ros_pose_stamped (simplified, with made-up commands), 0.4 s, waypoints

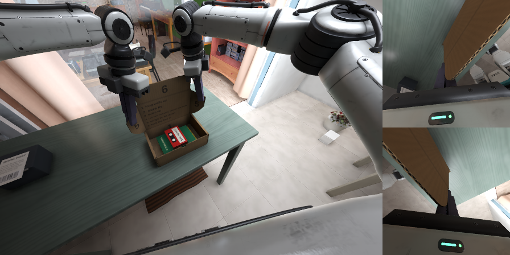R 573 -148 984, 3 -20 -98, 93 -36 10, 2. L 491 121 985, -9 19 -98, -57 -82 -11, 2. Base. Head -12 49. Camera 146 -16 1299, 65 -14 -75, -21 -98 0
right_pose: {position: {x: 0.5730, y: -0.1480, z: 0.9840}, orientation: {x: 0.824, y: 0.556, z: -0.046, w: 0.093}}
right_gripper: {position: 0.0019}
left_pose: {position: {x: 0.4909, y: 0.1211, z: 0.9848}, orientation: {x: -0.950, y: 0.292, z: 0.072, w: 0.077}}
left_gripper: {position: 0.0019}
base: {forward: 0.0000, left: 0.0000, turn_left: 0.000}
head: {pan: -0.209, tilt: 0.849}

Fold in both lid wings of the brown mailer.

right_pose: {position: {x: 0.5551, y: -0.1432, z: 0.9790}, orientation: {x: 0.901, y: 0.427, z: -0.020, w: 0.071}}
right_gripper: {position: 0.0000}
left_pose: {position: {x: 0.4785, y: 0.1074, z: 0.9799}, orientation: {x: -0.987, y: 0.145, z: 0.039, w: 0.063}}
left_gripper: {position: 0.0001}
base: {forward: 0.0001, left: 0.0001, turn_left: 0.000}
head: {pan: -0.211, tilt: 0.849}
